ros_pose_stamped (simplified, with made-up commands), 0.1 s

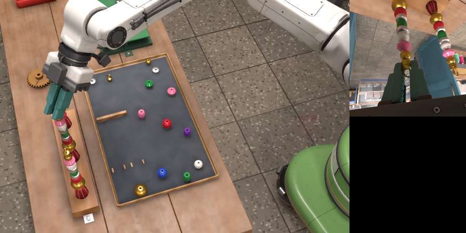R 953 -284 241, 58 27 -77, -43 90 0, 13. Base. Camera 996 369 1095, -26 -50 -83, -89 46 0
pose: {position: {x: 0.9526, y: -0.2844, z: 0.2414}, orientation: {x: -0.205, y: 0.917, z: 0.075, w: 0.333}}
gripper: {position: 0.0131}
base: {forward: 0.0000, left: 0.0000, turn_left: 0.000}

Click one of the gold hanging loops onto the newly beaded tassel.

pose: {position: {x: 0.9524, y: -0.2842, z: 0.2390}, orientation: {x: -0.205, y: 0.917, z: 0.074, w: 0.333}}
gripper: {position: 0.0000}
base: {forward: -0.0001, left: 0.0000, turn_left: 0.000}
